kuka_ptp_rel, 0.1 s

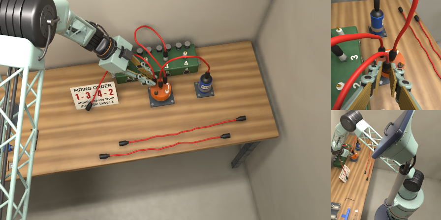R joints -41 58 98 -63 46 146, 777 360 126, 41 -50 -77, -78 -63 -1, 19. Torso joints 259. Base. Camera 406 -202 1438, 23 29 -93, 77 -63 0

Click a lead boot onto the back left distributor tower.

PTP_REL {A1 0.03, A2 0.53, A3 -0.22, A4 -0.31, A5 -0.11, A6 0.37}
GRIP(0.4)
